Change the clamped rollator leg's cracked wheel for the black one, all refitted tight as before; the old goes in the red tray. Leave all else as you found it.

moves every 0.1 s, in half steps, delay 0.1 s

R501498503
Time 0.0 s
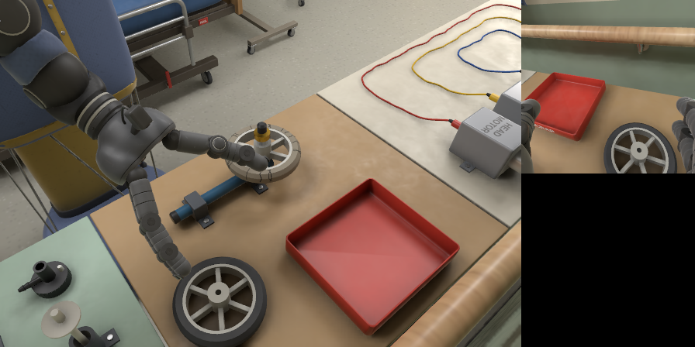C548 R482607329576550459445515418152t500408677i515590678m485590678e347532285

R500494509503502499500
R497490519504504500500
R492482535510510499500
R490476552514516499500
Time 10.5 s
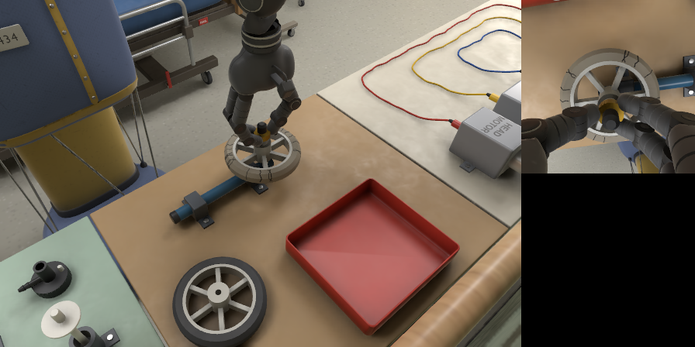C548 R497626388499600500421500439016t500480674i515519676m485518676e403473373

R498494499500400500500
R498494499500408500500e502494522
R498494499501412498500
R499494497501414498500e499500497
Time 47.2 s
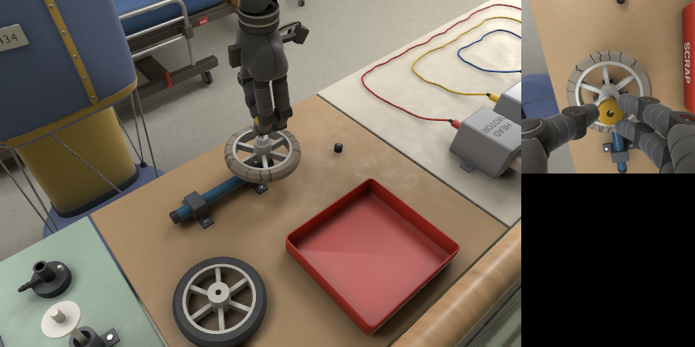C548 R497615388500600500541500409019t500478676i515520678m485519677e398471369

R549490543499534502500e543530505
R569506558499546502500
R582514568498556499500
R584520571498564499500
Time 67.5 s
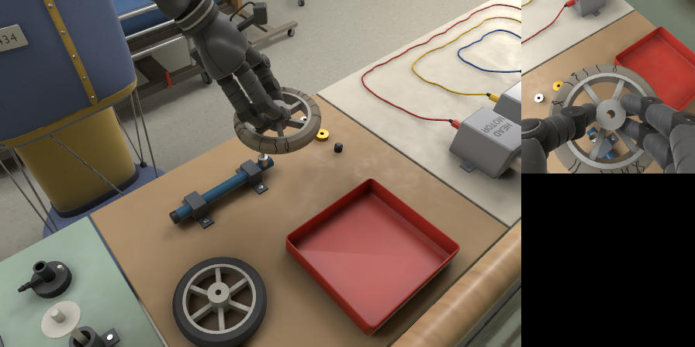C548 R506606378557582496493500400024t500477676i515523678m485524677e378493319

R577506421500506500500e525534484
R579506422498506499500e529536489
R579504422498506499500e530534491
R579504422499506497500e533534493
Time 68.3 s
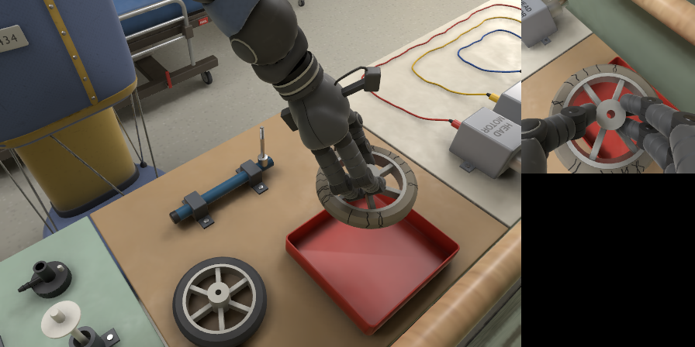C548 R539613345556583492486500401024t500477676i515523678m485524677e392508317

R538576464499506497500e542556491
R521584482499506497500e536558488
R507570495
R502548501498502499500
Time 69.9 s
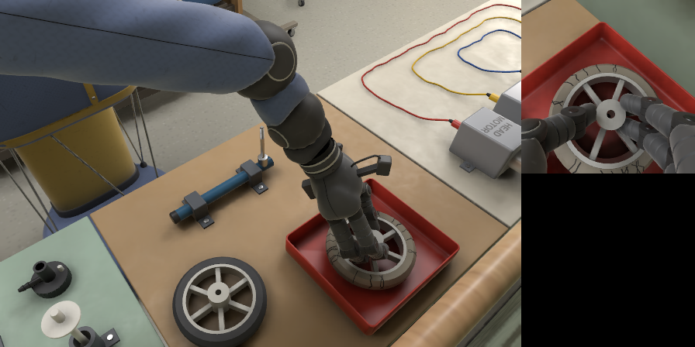C548 R542643340550585485482494402024t500477676i515523678m485524677e406522318

R501508503t500504499i500496499m500497500
Rt500499500i500501500m500501500
Rt500498500i500502500m500502500
Rt500497500i500503500m500503500
Rt500496500i500504500m500504500
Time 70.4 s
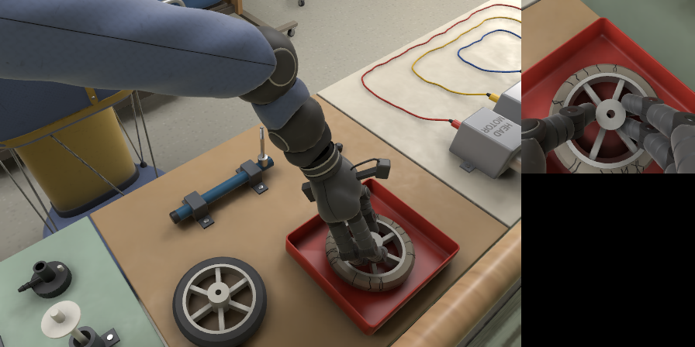C548 R542644340550585485482494402028t500475676i515525678m485526677e406523318

Rt500492500i500507500m500508500
Rm500509500
R499496502m500504500
Rm500500501
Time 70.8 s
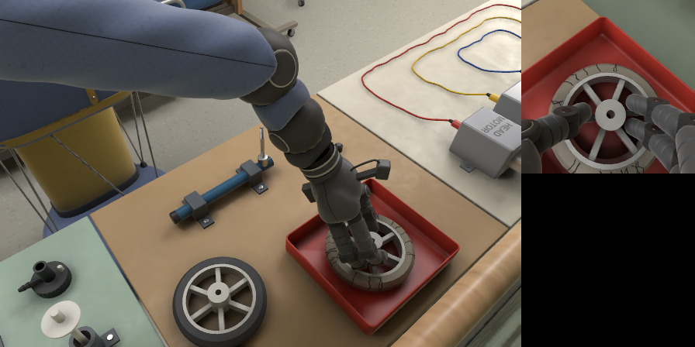C548 R542644340550585485481494402043t500467676i515532678m485534678e406523318

hold
hold
R497480505500502500500t500499501i500501500
R490458506500506500500
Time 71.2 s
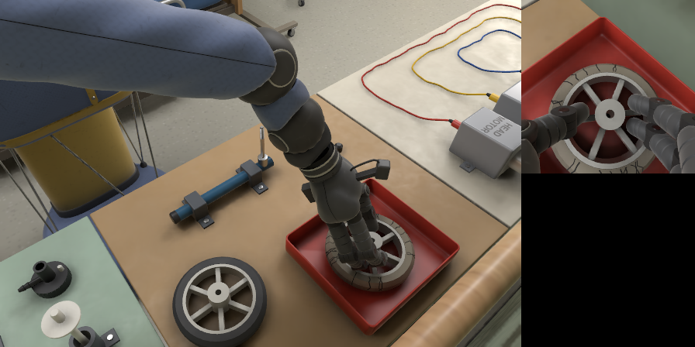C548 R542643340550585485481494402044t500466676i515532678m485533678e406522318

R474434511501516498500t500499500
R456424514501526498500e478448515
R433426514501534498500e473442517
R417436507501540498500e465444513
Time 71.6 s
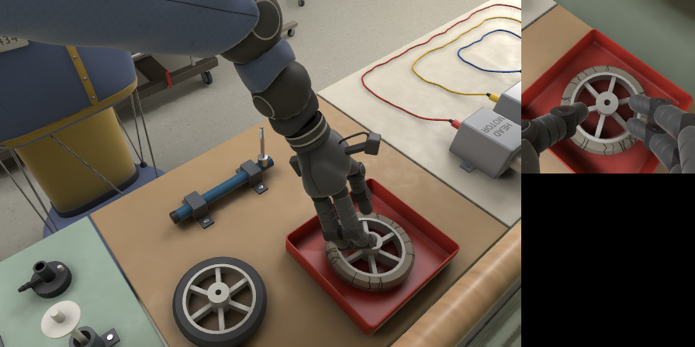C548 R533629342549584477465495406046t500465676i515533678m485533678e400511320

R401460494501542498500
R393482483501540498500
R390498476501538498500
R388502475498538499500e464478491
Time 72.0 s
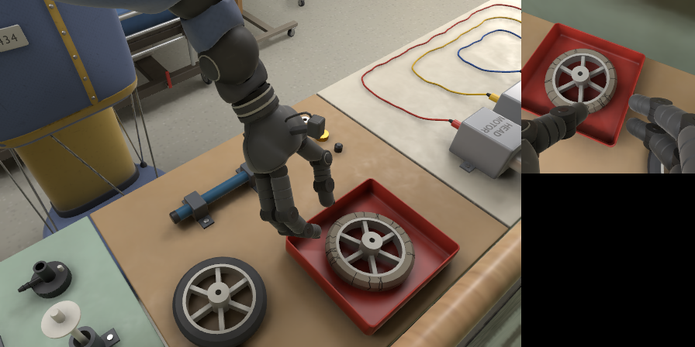C548 R511624339543583465440498420046t500465676i515533678m485533678e390504318

R387504477498540499500e470476497
R390502476500540500500e470478497
R393504475500538500500e469482494
R401508473500534500500e474490493
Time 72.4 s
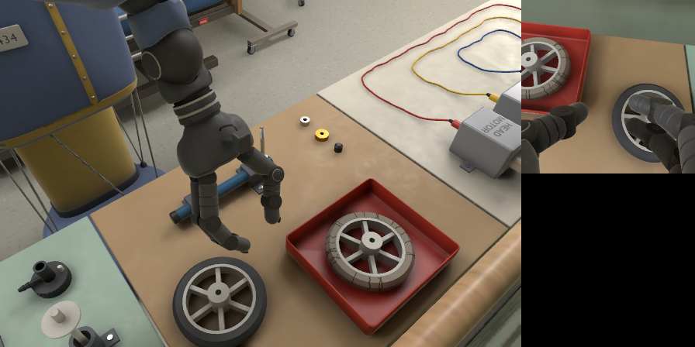C548 R488624333534582455421500439046t500465676i515533678m485533678e382499317

R424520472498528499500e485502490
R449534468500522500500e499518486
R478540470499514502500
R496534477
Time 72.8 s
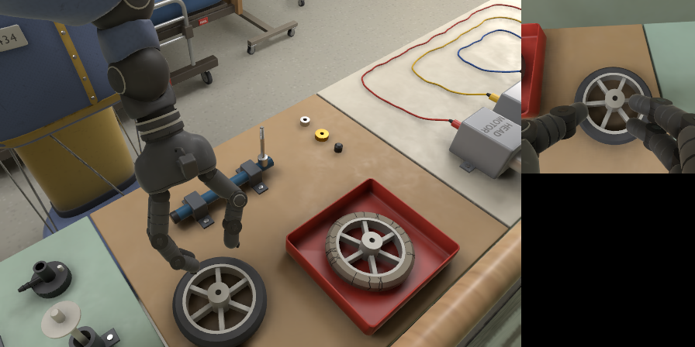C548 R477630326528582450412501452046t500465676i515533678m485533678e380500315

R503520490
hold
R501496503
hold
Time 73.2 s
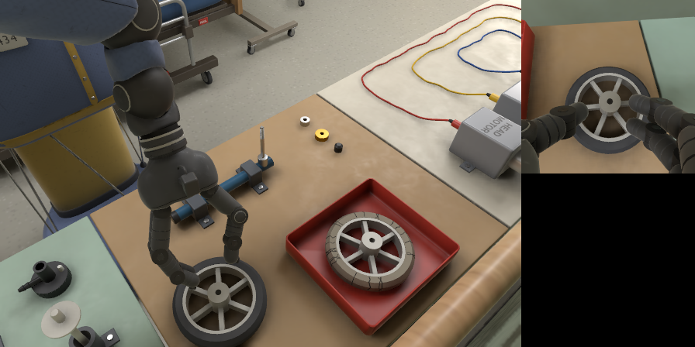C548 R477633324527582449412500453046t500465676i515533678m485533678e381502314

hold
hold
R503510495
R507522488
R511532481
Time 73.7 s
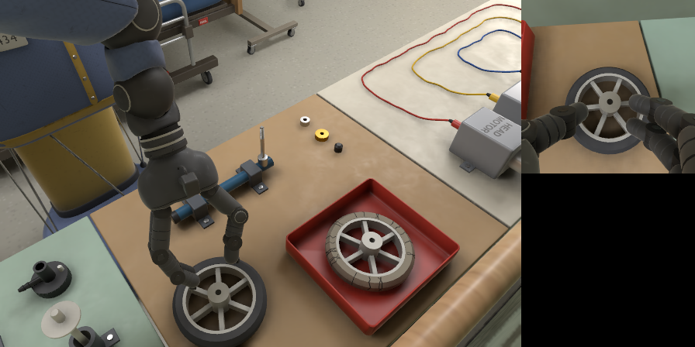C548 R477635323527582449412500453046t500465676i515533678m485533678e382504313

R512534477
R508532481
R505524491
R503520499
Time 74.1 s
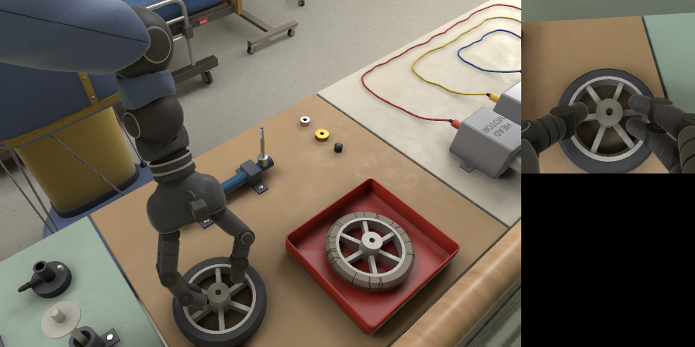C548 R479642319527582449412500453046t500465676i515533678m485533678e384510310

R502518501
R502510501e504508497
hold
R499496502
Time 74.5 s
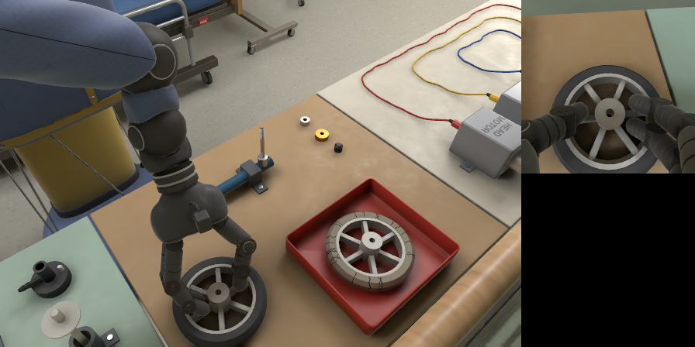C548 R480645318527582450412500453046t500465676i515533678m485533678e385511310

Rt500504500i500496500m500495500
Rt500505500i500495500m500494500
Ri500495500m500494500
Rt500505500i500495500m500494499
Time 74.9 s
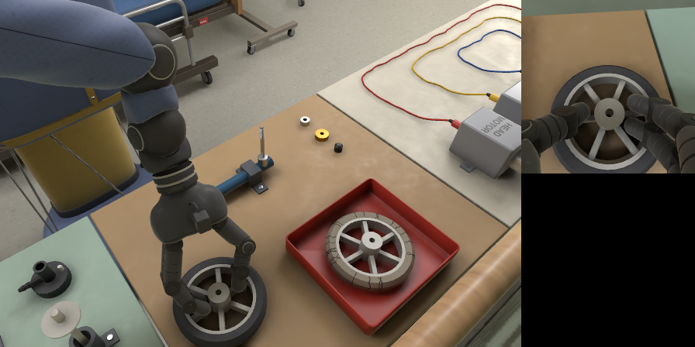C548 R480645318527582449412500453038t500469676i515530678m485529679e385511310

Rt500505500i500495500m500494499
Rt500505500i500495500m500499500
Rt500499500i500495500
Ri500495500
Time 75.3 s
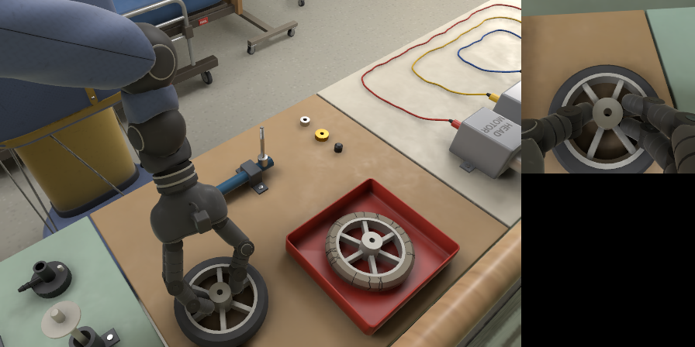C548 R480645318527582449412500452030t500473677i515524678m485526678e385511310

Ri500495500
Rt500505499i500497499m500496499
Rt500512497i500494497m500491497
Rt500511497m500492498
Rt500511496i500493497m500492497
Rt500513496i500491497m500490497
hold
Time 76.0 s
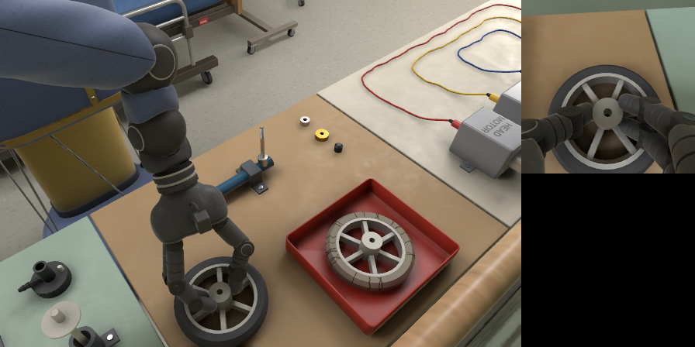C548 R480645318527582450412500452027t500474676i515521678m485525678e385511310

Rt500513496
Ri500490497
Rm500489497
hold
hold
R501496503
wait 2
R499478502
R499458502
R498430504500490500500t500513495i500489496
R499412506500480500500t500514495i500488496m500493498e430458491
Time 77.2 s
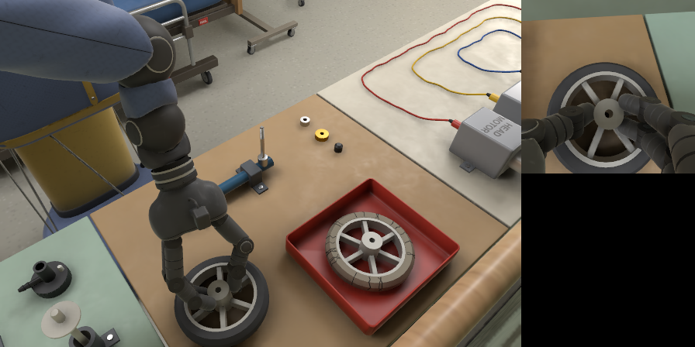C548 R480640318527582450412500452025t500474676i515521678m485522677e381507310

R501396510500470500500t500516494i500486495m500492497e414452490
R503396520500466500500t500517493i500485494m500490496e412458490
R508400539500462500500t500518493i500484494e420466493
R513412560500460500500i500483494m500489497e434474496
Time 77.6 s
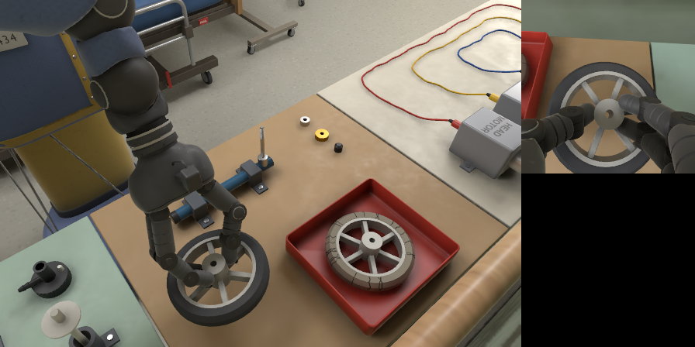C548 R480620321538582457425500434024t500475676i515521678m485522677e364497310

R519434579501460498500e459482500
R522456594501460498500e482488504
R524474602500464500500
R526486606500466500500
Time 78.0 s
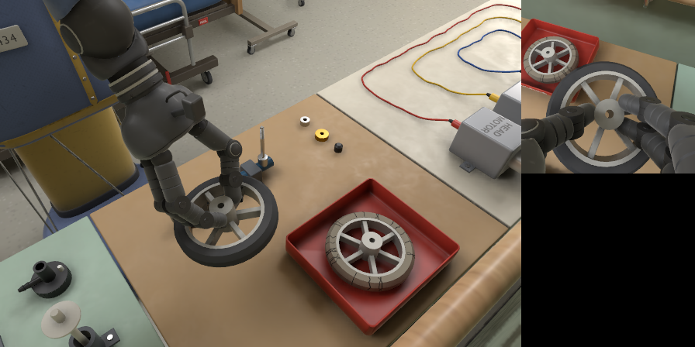C548 R484607338548582469447499415024t500475676i515521678m485521677e360492312

R526494607502468501500
R524494607503468499500e525502509
R525492605501470498500
R524492607500470500500
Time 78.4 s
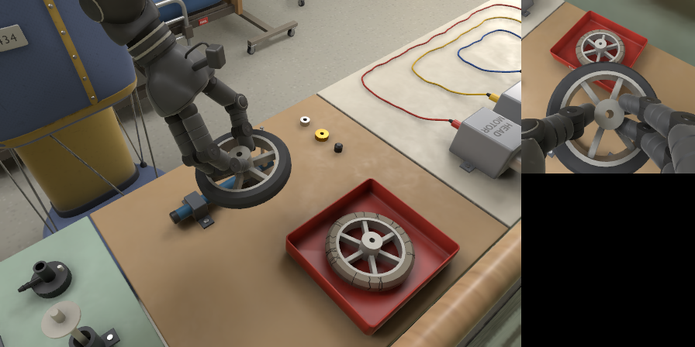C548 R489606360554582481467500406024t500475676i515521678m485521677e366491315

R523494604502470501500
R524496598502470501500e533510507
R519502581501474498500e530510507
R515508565501480498500
